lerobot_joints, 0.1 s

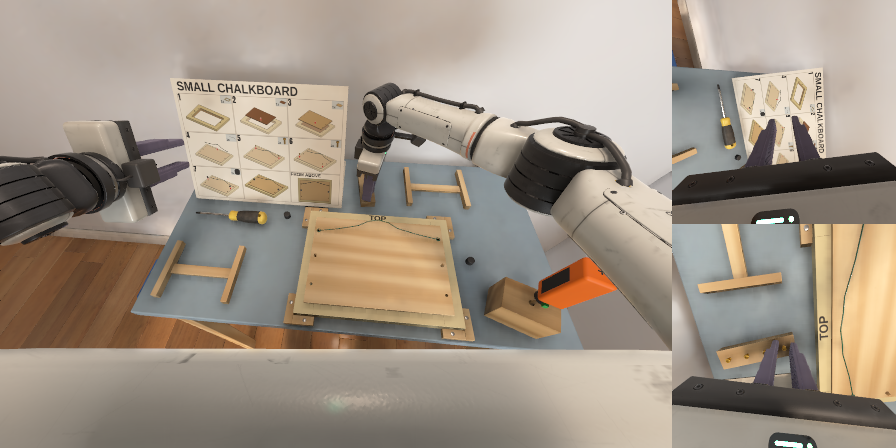R joints 75 7 -90 44 81 -78 -31, 592 -89 37, 0 0 -100, -94 34 0, 21. L joints 23 74 -31 141 24 -66 -25, 501 296 251, 85 0 -52, 52 -1 85, 30. Torso joints 393. Base. Head 0 57. Camera 140 0 569, 55 0 -84, 0 -100 0
{"right_j1.pos": 75.4, "right_j2.pos": 6.5, "right_j3.pos": -90.2, "right_j4.pos": 44.5, "right_j5.pos": 80.8, "right_j6.pos": -78.3, "right_j7.pos": -31.3, "right_grip.pos": 16, "left_j1.pos": 22.9, "left_j2.pos": 74.4, "left_j3.pos": -31.2, "left_j4.pos": 140.6, "left_j5.pos": 23.8, "left_j6.pos": -66.0, "left_j7.pos": -24.8, "left_grip.pos": 23, "t1.pos": 393.3, "forward.pos": 0.0, "left.pos": 0.0, "turn_left.pos": 0.0, "pan.pos": 0.1, "tilt.pos": 56.9}

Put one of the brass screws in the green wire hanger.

{"right_j1.pos": 75.4, "right_j2.pos": 6.5, "right_j3.pos": -90.2, "right_j4.pos": 44.4, "right_j5.pos": 80.8, "right_j6.pos": -78.3, "right_j7.pos": -30.8, "right_grip.pos": 0, "left_j1.pos": 22.9, "left_j2.pos": 74.4, "left_j3.pos": -31.2, "left_j4.pos": 140.6, "left_j5.pos": 23.8, "left_j6.pos": -66.0, "left_j7.pos": -24.8, "left_grip.pos": 23, "t1.pos": 393.4, "forward.pos": -0.1, "left.pos": 0.0, "turn_left.pos": 0.0, "pan.pos": 0.1, "tilt.pos": 56.9}
